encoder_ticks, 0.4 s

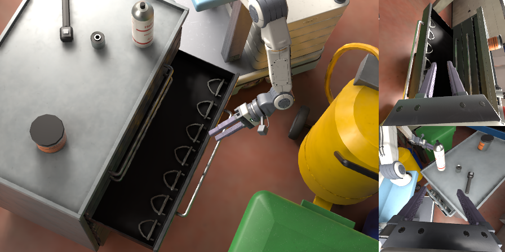R joints 1 7 93 47 91 90, 618 -11 535, -12 73 -67, 99 0 -17, 80. L joints 95 55 93 71 64 104, 448 671 191, 84 5 -53, 52 -35 78, 28. Torso joints 695. Camera 857 1172 1999, -18 -29 -94, -93 35 7
2054,2123,3107,2581,3078,3069,80,3124,2676,3103,2854,2772,3232,28,695

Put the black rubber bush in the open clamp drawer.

2055,2123,3107,2581,3079,3069,80,2993,2466,3286,2989,2635,3248,36,695
